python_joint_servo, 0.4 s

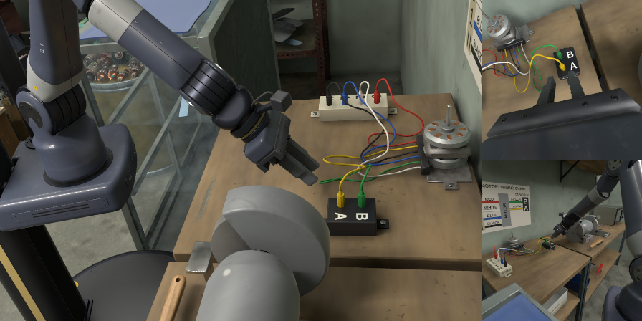R joints 38 35 90 43 21 -58, 553 -310 111, 63 -18 -75, -27 -96 -1, 28. Torso joints 429. Camera 449 -1005 647, -1 82 -57, 98 -9 -15
arm.servo_j([0.657, 0.617, 1.569, 0.756, 0.370, -1.008])
arm.gripper.move(0.028)
torso.move(0.429)

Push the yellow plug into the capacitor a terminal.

arm.servo_j([0.687, 0.442, 1.601, 0.587, 0.500, -0.840])
